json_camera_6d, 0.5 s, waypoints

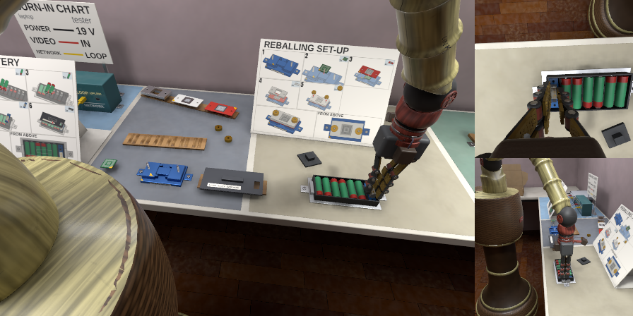R 355 76 693, -3 74 67, -99 -10 7, 11. Base. Camera 569, 2 -73 -69
{"arm": {"position": [0.355, 0.076, 0.693], "rotation": [-0.117, 0.666, -0.736, -0.993, -0.098, 0.069], "gripper": 0.011}, "base": [0.000, 0.000, 0.000]}

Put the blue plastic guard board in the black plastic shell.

{"arm": {"position": [0.356, 0.078, 0.694], "rotation": [-0.117, 0.666, -0.737, -0.993, -0.099, 0.068], "gripper": 0.026}, "base": [0.000, 0.000, 0.000]}
